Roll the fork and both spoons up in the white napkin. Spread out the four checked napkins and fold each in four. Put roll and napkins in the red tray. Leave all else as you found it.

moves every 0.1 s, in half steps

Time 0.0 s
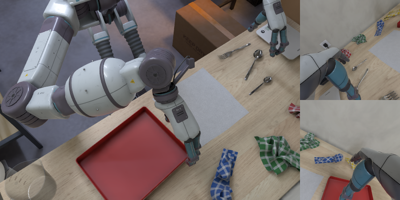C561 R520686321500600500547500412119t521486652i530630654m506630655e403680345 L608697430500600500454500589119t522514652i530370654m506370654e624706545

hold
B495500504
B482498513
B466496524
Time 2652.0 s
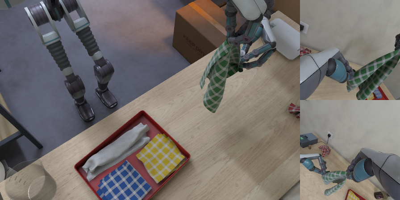C561 R553629370499600500574501433000t520551654i530565656m507562654e418572376 L574676386430541441436500577000t517449653i529443653m506436655e558646546

hold
hold
hold
hold
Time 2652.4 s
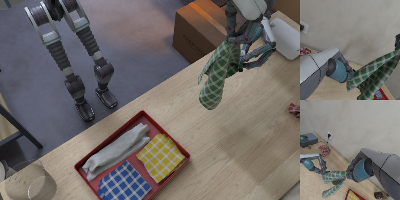C561 R553629370499600500574501433000t520551654i530565656m507562654e418572376 L574676386430541441436500577000t517449653i529443653m506436655e558646546

hold
Lt508466485i499517492m501512494
Lt507481492i500503498m500503496
Lt505503498i500487501m499490499e500510498
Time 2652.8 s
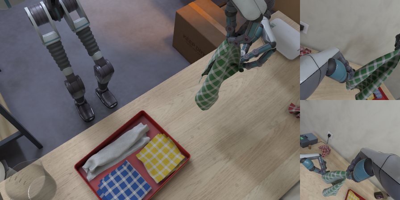C561 R553629370499600500574501433000t520551654i530565656m507562654e418572376 L574676386430541441436500577000t517449653i530442653m507435655e558646546

Lt504516500i501479502m499486499
Lt504520501i501479502m500484500
L500500498t502514501i500485500
Lm500496500
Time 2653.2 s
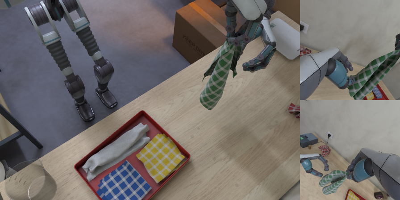C561 R553629370499600500574501433000t520551654i530565656m507562654e418572376 L574676386430541442436500577027t521466653i530420655m506418654e558647546

hold
Li500499500
L498500500
Lt499499500
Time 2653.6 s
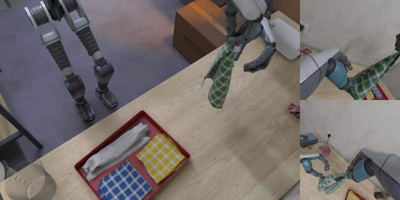C561 R553629370499600500574501433000t520551654i530565656m507562654e418572376 L574676386430541441436500577029t522467653i530418654m506417654e558647546

L496500498
L496502498
hold
L498502498
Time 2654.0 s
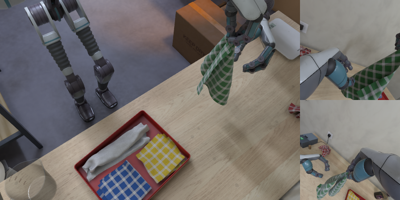C561 R553629370499600500574501433000t520551654i530565656m507562654e418572376 L574676385430541441436500577028t521466653i530418654m506417654e558647546

hold
hold
hold
hold
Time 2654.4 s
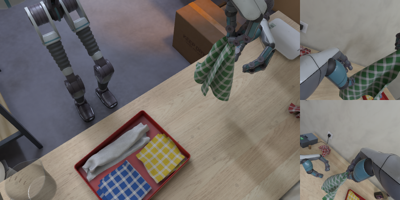C561 R553629370499600500574501433000t520551654i530565656m507562654e418572376 L573676385430541442436500577028t521466653i530418654m506417654e558647545

L504506504
L509510507
L513516509
R500500500 L515516511e497518506
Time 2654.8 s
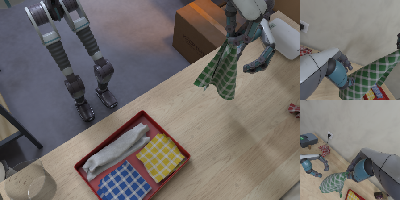C561 R553629370500600500574501433000t520552654i530565656m507562654e418572376 L575678386430541442436500577028t521466653i530418654m506417654e558648546

L515516511e497520506
L513514509e498518504
Le500506500
hold
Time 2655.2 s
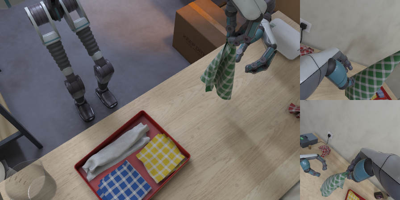C561 R553629370500600500574501433000t520552654i530565656m507562654e418572376 L578681388430541441436500577028t521466653i530418654m506417654e558651547

hold
hold
hold
hold
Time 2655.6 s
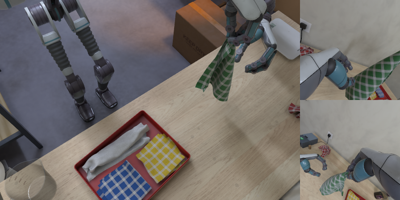C561 R552629370500600500574501433000t520552654i530565656m507562654e418572376 L577681388430541441436500577028t521466653i530418654m506417654e558651547

hold
hold
hold
hold
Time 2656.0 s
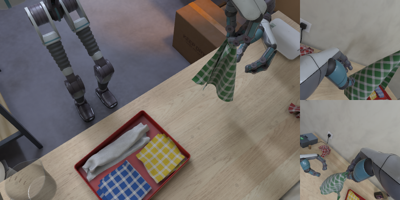C561 R552629370499600500574501433000t520552654i530565656m507562654e418572376 L577681388430541441436500577028t521466653i530418654m506417654e558651547

hold
hold
hold
hold
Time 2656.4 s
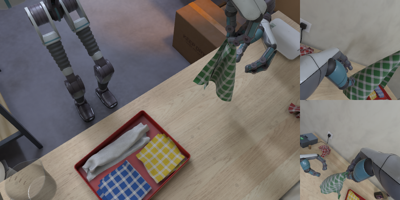C561 R552629370499600500574501433000t520552654i530565656m507562654e418572376 L577681388430541441436500577028t521466653i530418654m506417654e558651547

hold
hold
hold
hold
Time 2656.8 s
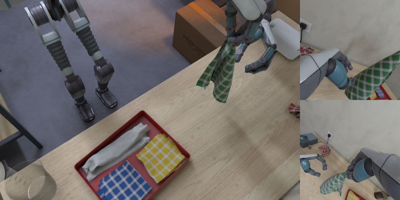C561 R552629370499600500574501433000t520552654i530565656m507562654e418572376 L577681388430541441436500577028t521466653i530418654m506417654e558651546

hold
hold
hold
hold
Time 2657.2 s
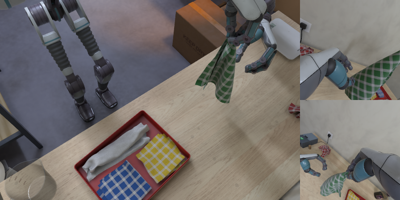C561 R552629370499600500574501433000t520552654i530565656m507562654e418572376 L577681388430541441436500577028t521466653i530418654m506417654e558651546

hold
hold
hold
hold
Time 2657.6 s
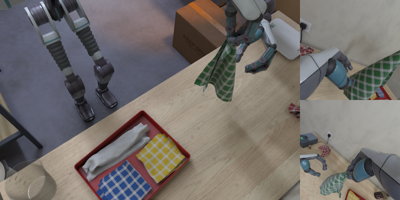C561 R552629370499600500574501433000t520552654i530565656m507562654e418572376 L577681388430541441436500577028t521466653i530418654m506417654e558651547

R498500502494500497500e498496500
R498500502486502495500e494496497
R498498504480502494500e494496497
R498498504477504492500e496498498
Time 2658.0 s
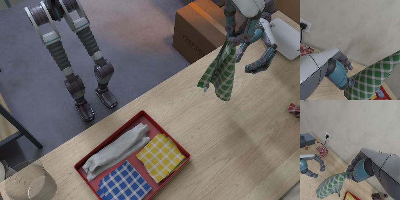C561 R552629370502600492574493433000t520552654i530565656m507562654e417572376 L577681388430541441436500577028t521466653i530418654m506417654e558651546

R499498506475504490500e498500498
R499500506471504489500e500504498
R499500506469504489500e504506498
R499502506469504489500e506508497
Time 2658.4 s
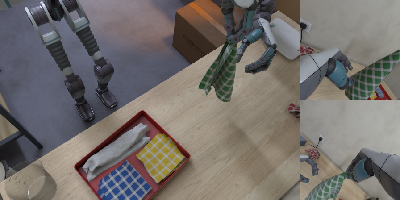C561 R552629370509596472570474434000t520551654i530565656m507562653e416572375 L577681388430541442436500577028t521466653i530418654m506417654e558651546

R497500506469504489500e510510497
R497502506471504491500e513516495
R500504504473504491500e515522493 L500502500
R500502502477504492500e517526492
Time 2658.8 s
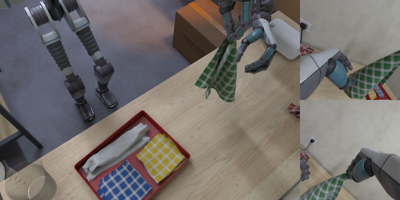C561 R552628371514588455566458438000t520551654i530565655m507562653e418575374 L577681388430541441436500577028t521466653i530418654m506417654e558651546

R500502502480504494500e515524491
R500502502484502497500
Re506508499
hold
